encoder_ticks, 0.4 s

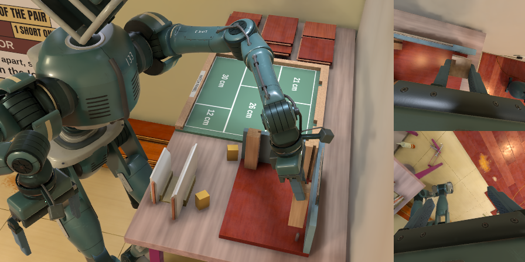R joints 139 79 -114 116 -71 108 -142, 342 -370 240, 0 0 -100, 0 -100 0, 110. L joints 111 8 -114 57 99 -78 71, 640 96 190, 32 15 -94, 44 -90 1, 35. Torso joints 342. Base. Camera 958 -643 1012, -50 58 -65, 76 65 0
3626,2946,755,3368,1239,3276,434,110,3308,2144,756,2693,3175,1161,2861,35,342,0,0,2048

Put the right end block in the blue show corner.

3625,2947,754,3368,1239,3275,433,110,3281,2123,745,2669,3168,1185,2864,0,342,0,0,2048
